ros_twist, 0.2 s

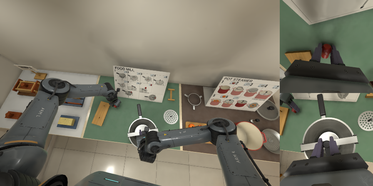R 241 -6 163, 48 18 -86, 34 -94 0, 23. L 422 261 18, -3 1 -100, -35 -94 0, 31. Base. Camera 215 11 941, 36 7 -93, 20 -98 0

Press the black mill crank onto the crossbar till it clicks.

right_twist: {linear: {x: 0.000, y: 0.000, z: 0.003}, angular: {x: 0.00, y: 0.00, z: 0.00}}
right_gripper: {position: 0.000}
left_twist: {linear: {x: 0.000, y: 0.000, z: 0.000}, angular: {x: 0.00, y: 0.00, z: 0.00}}
left_gripper: {position: 0.021}
cmd_vel: {linear: {x: 0.000, y: 0.000}, angular: {z: 0.00}}
